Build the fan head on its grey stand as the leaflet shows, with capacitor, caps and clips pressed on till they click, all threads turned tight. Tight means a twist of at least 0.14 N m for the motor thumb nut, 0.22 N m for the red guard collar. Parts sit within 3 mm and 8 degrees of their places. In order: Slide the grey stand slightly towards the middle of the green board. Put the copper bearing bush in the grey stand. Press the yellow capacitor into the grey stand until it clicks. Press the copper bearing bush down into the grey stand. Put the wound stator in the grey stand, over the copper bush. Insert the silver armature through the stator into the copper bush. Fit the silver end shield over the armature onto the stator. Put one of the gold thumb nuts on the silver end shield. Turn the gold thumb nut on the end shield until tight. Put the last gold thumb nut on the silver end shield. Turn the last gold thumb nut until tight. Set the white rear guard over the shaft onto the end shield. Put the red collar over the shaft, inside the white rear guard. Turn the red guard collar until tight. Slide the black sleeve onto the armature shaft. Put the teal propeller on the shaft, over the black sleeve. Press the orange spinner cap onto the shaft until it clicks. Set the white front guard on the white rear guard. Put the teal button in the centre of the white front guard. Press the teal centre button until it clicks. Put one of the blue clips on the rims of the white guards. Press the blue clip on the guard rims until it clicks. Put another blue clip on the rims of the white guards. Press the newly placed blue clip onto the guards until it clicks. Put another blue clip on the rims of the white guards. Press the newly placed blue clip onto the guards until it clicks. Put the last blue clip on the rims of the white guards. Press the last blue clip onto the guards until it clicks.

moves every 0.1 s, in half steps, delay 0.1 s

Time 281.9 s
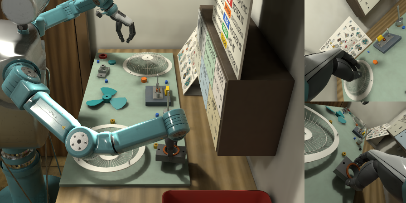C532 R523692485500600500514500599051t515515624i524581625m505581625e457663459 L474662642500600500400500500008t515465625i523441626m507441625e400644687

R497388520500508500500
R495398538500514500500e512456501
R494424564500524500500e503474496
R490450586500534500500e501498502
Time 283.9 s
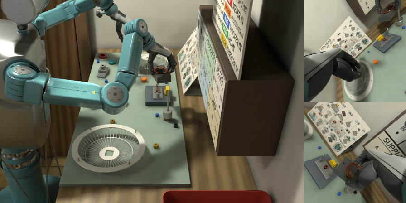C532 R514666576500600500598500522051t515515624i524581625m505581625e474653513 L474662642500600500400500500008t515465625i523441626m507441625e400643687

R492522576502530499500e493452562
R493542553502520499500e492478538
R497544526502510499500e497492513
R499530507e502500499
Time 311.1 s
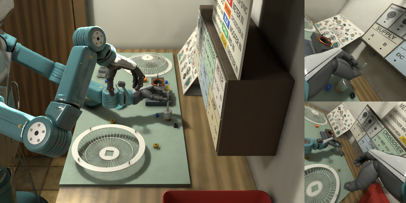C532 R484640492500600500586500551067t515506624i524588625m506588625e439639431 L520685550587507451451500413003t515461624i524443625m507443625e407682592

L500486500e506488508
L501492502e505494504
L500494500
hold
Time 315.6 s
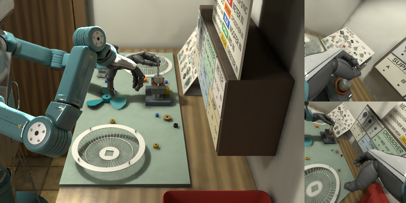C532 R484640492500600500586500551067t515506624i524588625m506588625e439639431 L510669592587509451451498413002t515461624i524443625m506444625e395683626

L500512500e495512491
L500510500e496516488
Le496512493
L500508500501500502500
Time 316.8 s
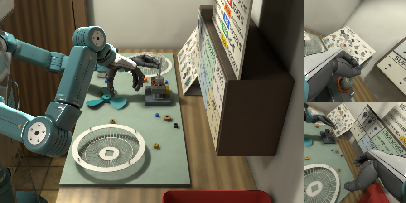C532 R484640492500600500586500551067t515506624i524588625m506588625e439639431 L510671592587509451451498413000t516456624i524445626m506447625e394685624

hold
Lt500499499i500501499m500500499
Rt500503500i500498500m500498500
R503502505503502501500t500509500i500493500m500493500
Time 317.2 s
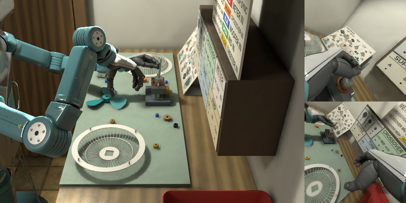C532 R484640492500600500586500551065t515506624i524587625m506587625e439639431 L510671592587509451451498413000t516456623i524446625m507447624e394685624

R505502511504502503500t500513500i500488500m500488500 Li499501500
Rt500512500i500488500m500488500
R501500502501500502500t500510500i500488500m500488500
Rt500509500i500493500m500495500
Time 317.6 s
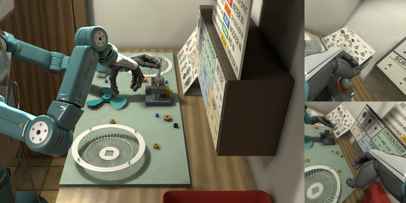C532 R484640494499600502587501550037t515520624i524573626m506573626e440639432 L510671592587509451451498413000t516456623i523445625m507447624e394685624

R500500500t500507500i500495500m500495500
Rt500502500i500496500m500496500
R501500502t500498500i500499500m500499500
R504502507503500501500t501510498i499494499m500494498
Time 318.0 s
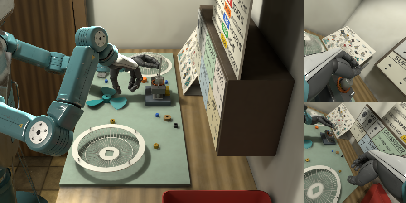C532 R484640494498600502587501550027t515525624i524567626m506568626e440639432 L510671592587509451451498413000t516456623i523445625m507447624e394685624

R510508524510504506500t500502500i500499500m500499500
R518512545520508512500t500507499i500496499m500496499
R526518561524510517500t499497501i501502500m500501501
R530520568527510518500
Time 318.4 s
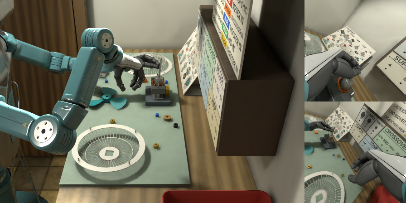C532 R488642503491599514589502546018t515531624i524564625m506565625e443641437 L510671592587509451451498413000t516456623i523445625m507447624e394685624

R531520570530512519500
R529520570531512518500
R529522570532512515500
R529522570532512515500
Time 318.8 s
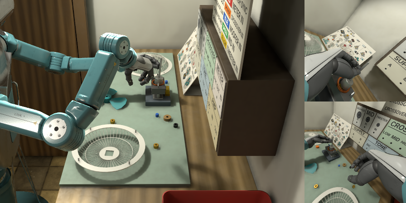C532 R494646519480591537592504539023t515528624i524566625m506566625e447647446 L510671592587509451451498413000t516456623i523446625m507447624e394685624

R529522570532512515500
R529522570532512515500
R529522570531512513500
R529524570533512512500
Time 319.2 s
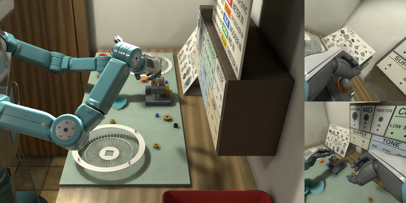C532 R500651535475577558594507533023t515528624i524566625m506566625e448653454 L510671592587509451451498413000t516456623i523446625m507447624e394685624

R527524571533512512500
R527524571533512512500
R527522571534512510500
R527524571534512510500e496534540
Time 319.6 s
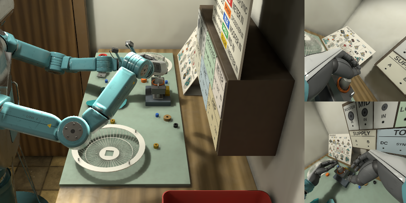C532 R506655551474558577596508526023t515528624i524566625m506566626e448662463 L510671592587509451451498413000t516456623i523446625m507447624e394685624

R527524571534512510500
R527524571534512510500
R526524572533512508500
R526524572533512508500
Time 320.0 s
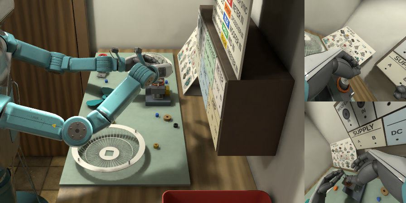C532 R512659567478535591597509520023t515528624i524566625m506566626e447668475 L510671592587509451451498413000t516456623i523446625m507447624e394685624

R522522565530512505500
R518518554525510505500
R512512537517508503500
R509508522510504502500
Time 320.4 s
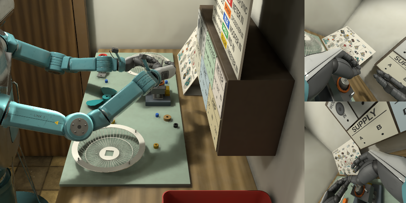C532 R516662579483517597598509515023t515528624i524566625m506566626e444671486 L510671592587509451451498413000t516456623i523446625m507447624e394685624

R505504509504502500500
hold
hold
hold
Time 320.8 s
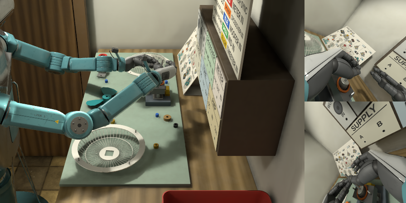C532 R517662580484515598598509515023t515528624i524566625m506566626e444672487 L510671592587509451451498413000t516456623i523446625m507447624e394685624

hold
L480498510
L467496519498500501500
L478500523489500505500t500503501i500498500m500497501
L501508520481500512500t499511501i501492500m500491501
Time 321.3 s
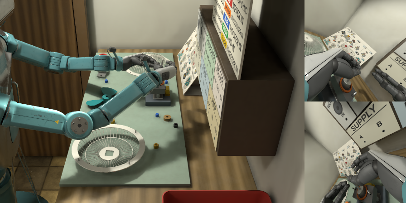C532 R517662580484515598598509515023t515528624i524566625m506566626e444672487 L506670594587509451451497413000t516456623i523446625m507446624e391686628

L514510518478500514500t499515501i501489500m500488501
L514510518478500514500t500513500i500491500
L514508518478500514500i500495500
L513508516480500513500t500503500e508482507
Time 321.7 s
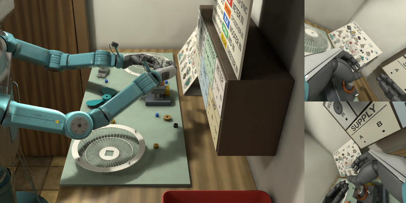C532 R517662580484515598598509515023t515528624i524566625m506566626e444672487 L508672598586510449452478415021t515471624i524435625m507435625e392683629

L507506510487500509500
hold
hold
hold
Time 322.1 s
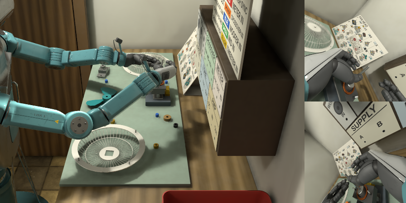C532 R517662580484515598598509515023t515528624i524566625m506566626e444672487 L509673600585510449454469417024t515473624i524434625m507434625e393682630

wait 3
L511502495
L520504487
L526504485
L524502486
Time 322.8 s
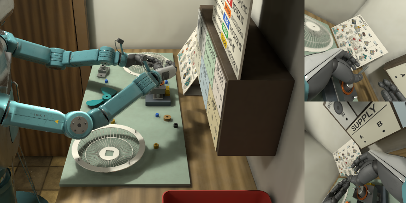C532 R517663580484515598598509515023t515528624i524566625m506566626e444672487 L512674598585510449454469417024t515473624i524434625m507434625e396681626

L516500492
hold
hold
Lt500497500i500503500m500503500
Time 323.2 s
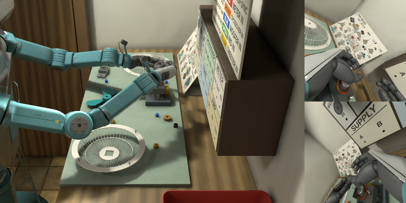C532 R517662580484515598598509515023t515528624i524566625m506566626e444672487 L515674597585510449454469417024t515473624i524434625m507434625e397681625

Lt500494500i500505500m500505500
Li500505500m500505500
Lt500495500i500505500m500506500
Lt500496500i500505500m500505500
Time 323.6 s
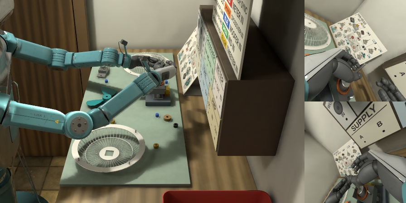C532 R517662580484515598598509515023t515528624i524566625m506566626e444672487 L515674597585510449454469417012t515467624i524440625m507440626e397681625

Lt500496500i500505500m500506500
Lt500496500i500505500m500506500
Lt500495500i500506500m500501500
Lt500499500m500502499
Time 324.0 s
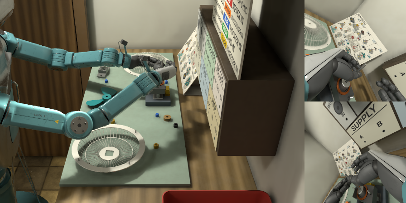C532 R517662580484515598598509515023t515528624i524566625m506566626e444672487 L515674597585510449454469417005t515464625i525445626m507444626e397681625

Lt500494498i499502499m499504498
Lt501490496i498504497m499507497
Lt501486495i498504497m499507497
Lt501488496
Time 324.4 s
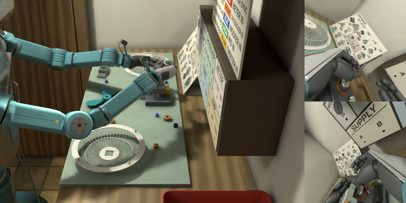C532 R517662580484515598598509515023t515528624i524566625m506566626e444672487 L515674597585510449454469417002t515463624i524446625m506445626e397681625

Lt501488496i499505498m500507497
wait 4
L499498498502500499500
L497494495505500497500
L494492492510500493500
L493490490513500491500
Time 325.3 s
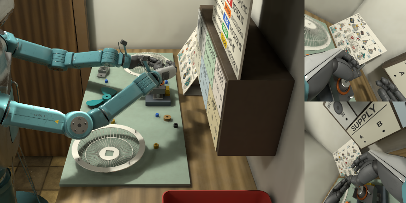C532 R517663580484515598598509515023t515528624i524566625m506566626e444672487 L514673596585510449453472416002t515462624i524446625m507445626e397681624

L495490489515500490500
L495492489516500487500
L492494488516500487500
L492494488517500489500e496506500
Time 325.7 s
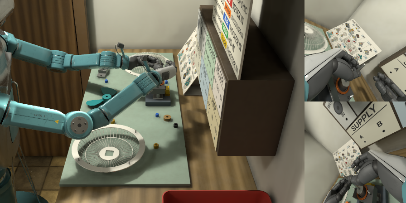C532 R517662580484515598598509515023t515528624i524566625m506566626e444672487 L513672594586509450452486414001t514462624i524446625m507445626e396684623

L493496490515500490500
L494500492513500491500
hold
hold
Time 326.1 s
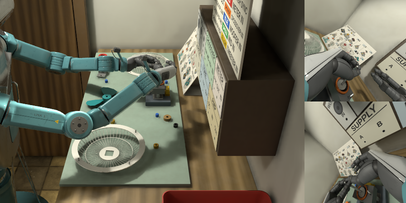C532 R517662580484515598598509515023t515528624i524566625m506566626e444672487 L512671592587508451451498413000t515457623i523448624m507449624e395685623

L500500500500500500500
hold
hold
hold
L501500502
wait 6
L500502500
hold
hold
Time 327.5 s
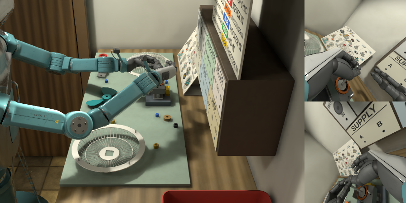C532 R517662580484515598598509515023t515528624i524566625m506566626e444672487 L512671592587508451451498413000t515457623i523448624m507449624e395685623

hold
Lt501495498
Lt501501500i500497501m500497500
Lt500510501i501490501m500489500
Lt500515502i502487501m500486501
Li500489501m500489501
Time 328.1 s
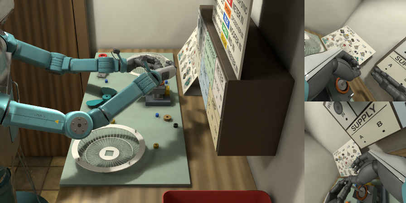C532 R517662580484515598598509515023t515528624i524566625m506566626e444672487 L512671592587508451451498413011t515466624i524440625m507439625e395685623

hold
hold
hold
L495500503
L479498511
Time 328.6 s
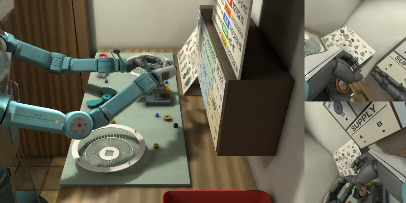C532 R517662580484515598598509515023t515528624i524566625m506566626e444672487 L512671592587508451451498413023t515472625i524434626m507434625e394685623

L463496521
L458496524
L463498521
L479498511
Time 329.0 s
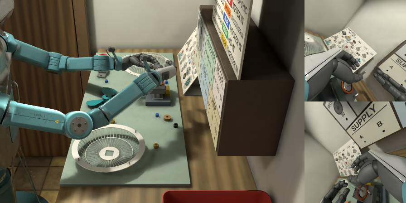C532 R517662580484515598598509515023t515528624i524566625m506566626e444672487 L504671596587508451451498413024t515473625i524434626m507434625e388687629

hold
hold
hold
hold
R502498490 L493494504
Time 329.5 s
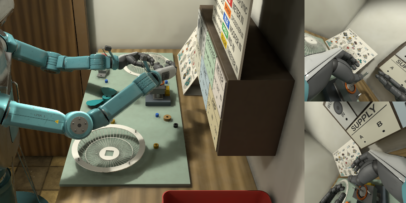C532 R517662580484515598598509515023t515528624i524566625m506566626e444672487 L503671597587508451451498413024t515473625i524434626m507434625e387687630

R504494478 L485488510
R505476466 L482474514505504504500e492474533
R503458462497500499500 L481466516507508510500t500502500i500498500m500498500e493456548
R498460470483500497500 L474478524511514517500t500506500i500494500m500494500
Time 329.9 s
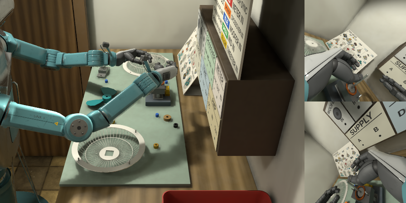C532 R518658574484516597599509514023t515528624i524566625m506566626e445671482 L499666600585512449449499414024t515473625i524433626m507434625e386682636

R489478483469500496500 L467500532514520522500m500494500
R486488489463500494500 L464508539517522525500
R486494489463500494500 L464510539519522524500
R484496490463500494500 L464510534519522524500
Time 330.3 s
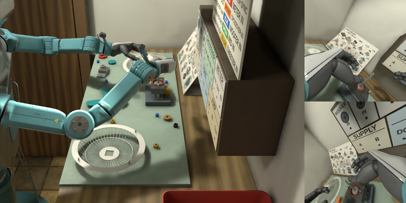C532 R515655570485540591599509512023t515528624i524566625m506566626e448664478 L491667607573532440437499422035t515478625i524428626m507428625e378670649

R484498490461500493500 L464510534519522524500
R485498492461500493500 L463510537521522523500
R485496492463500494500 L463510537523522522500e468440530
R483496493463498494500 L464510536523522520500
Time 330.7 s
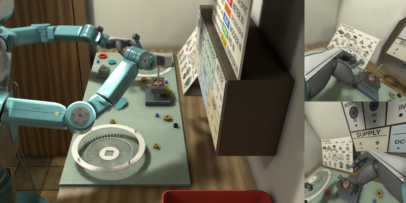C532 R512656568488564576599507510023t515528624i524566625m506566626e450656478 L483670614556553436426499433035t515478625i524428626m507428625e371657657

R483496493462498495500 L464510536523522520500
R484498495462500495500 L464510534523522520500
R486498494462500492500 L465510533525522519500
R483498493462500492500 L464512532527522518500
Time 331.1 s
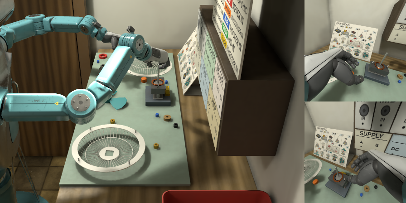C532 R508656566491583555600505508023t515528624i524566625m506566626e451648482 L474673622538570440416499446035t515478625i524428626m507428625e366650660

R483498493462500495500 L464512532528524515500
R484500495462500495500e496456527 L463512532527524513500
R484500495463500494500 L463510532527522513500
R483500493463500494500 L463512532529522512500
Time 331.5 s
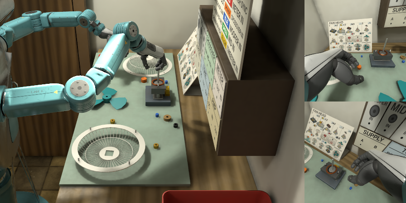C532 R505656563495595530600503507023t515528624i524566625m506566626e450639488 L466676629521584450408500460035t515478625i524428626m507428625e363647661

R484500495463500494500 L464512530529522512500
R487500496466500495500 L464512532530522510500
R488500495470500495500 L464512532529522508500
R490500498479500497500 L464514530529522508500
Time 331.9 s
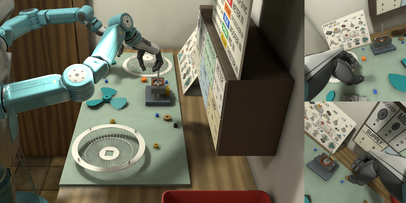C532 R502657561499600506600501507023t515528624i524566625m506566626e448634494 L458679637508594467403500476035t515478625i524428626m507428625e360646662

R493500499487500497500 L462514531530520507500
R497500499495500498500 L462514531531520504500
L463512528529522503500
L466512526526520503500
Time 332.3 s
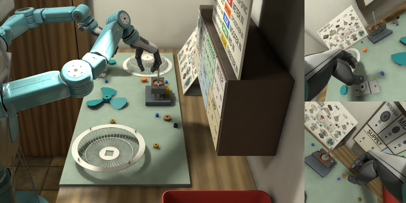C532 R501657561500600500600500507023t515528624i524566625m506566626e447633496 L449682644501599488400500491035t515478625i524428626m507428625e354645663

L472514523523516502500
L480518514514510502500
L490520507507504501500
L498514501
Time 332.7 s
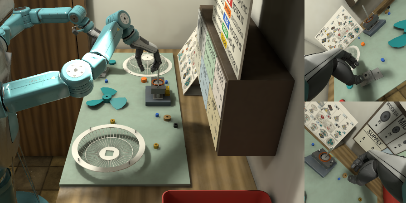C532 R501657561500600500600500507023t515528624i524566625m506566626e447633496 L445686648500600500400500499035t515478625i524428626m507428625e350645664

hold
hold
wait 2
L500506500
L500514500
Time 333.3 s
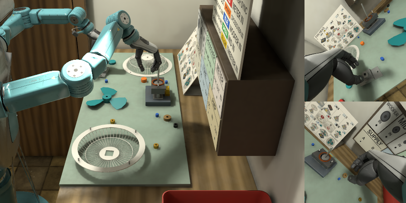C532 R501657561500600500600500507023t515528624i524566625m506566626e447633496 L445687648500600500400500499035t515478625i524428626m507428625e350645664

L498528501
L498538501
L500544500
L502542499e500502500
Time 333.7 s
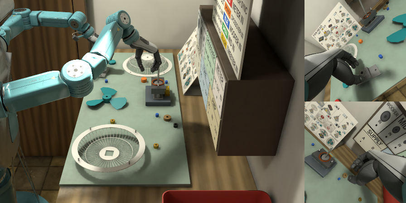C532 R501657561500600500600500507023t515528624i524566625m506566626e447633496 L445694648500600500400500499035t515478625i524428626m507428625e350647663

L502532499
L500518500
L497510499498500501500
hold
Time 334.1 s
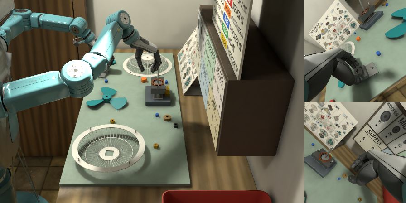C532 R501657561500600500600500507023t515528624i524566625m506566626e447633496 L445699648500600500400500499035t515478625i524428626m507428625e350647663

hold
Lt500496500i500504500m500503500
Lt500493500i500506500m500505500
L501500502i500506500m500505500
Lt500495500i500506500m500505500
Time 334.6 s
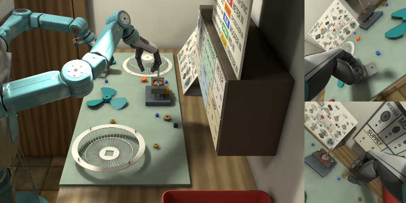C532 R501657561500600500600500507023t515528624i524566625m506566626e447633496 L445699648500600500400500499027t515474625i524432626m507431625e350647663

Lt500495500i500506500m500505500
Li500506500m500505500
Lt500497499i500502499m500501499
Lt500491497i499504498m499503498
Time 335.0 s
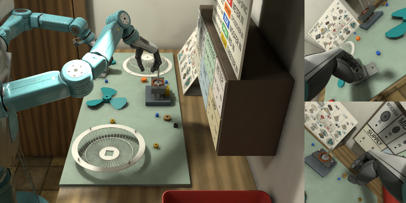C532 R501657561500600500600500507023t515528624i524566625m506566626e447633496 L445699648500600500400500499020t515472625i524438626m507435626e350647663

Lt501484495i499506498m499506497
Lt501484495i499507498m499507497
Li499508498m500509497
hold
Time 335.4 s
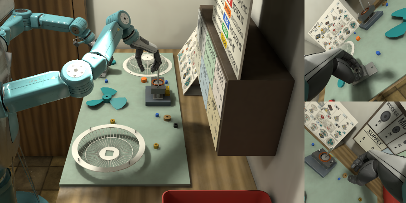C532 R501657561500600500600500507023t515528624i524566625m506566626e447633496 L445699648500600500400500499018t516469624i524437626m506435625e350647663

hold
hold
hold
hold
L500490500
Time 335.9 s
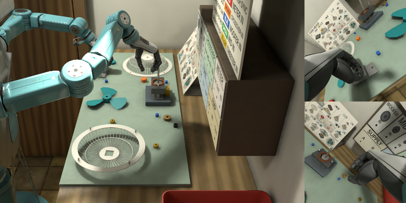C532 R501657561500600500600500507023t515528624i524566625m506566626e447633496 L445699648500600500400500499018t516469624i524437626m507435626e350647663

L500476500
L500456500
L499444498
L499450498
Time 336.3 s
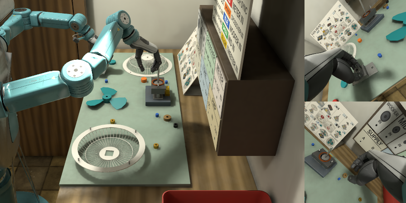C532 R501657561500600500600500507023t515528624i524566625m506566626e447633496 L445691648500600500400500499018t516469624i524437626m507435626e350645664

L500466500
L502482499
L502494499
hold
